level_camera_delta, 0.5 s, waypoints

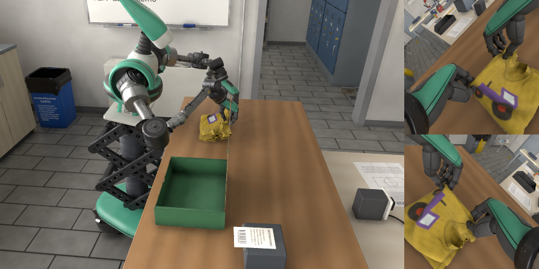R 116 702 1378, -12 98 13, 95 8 29, 0, tips 19 44 121, 20 61 126, 4 59 126, -12 52 121, -28 54 109. L 133 698 1507, -12 99 -10, -89 -6 46, 0, tips 15 -47 120, 23 -58 126, 3 -56 125, -12 -50 121, -28 -52 109. Base. Camera 1597, 0 49 87, 100 -1 0

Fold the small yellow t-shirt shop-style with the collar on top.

R490484501500500499499t498512495i500484495m500493497r500500500l500500500 L489484501500500499500t506470481i496526487m502511494r500500500l500500500 B500500500
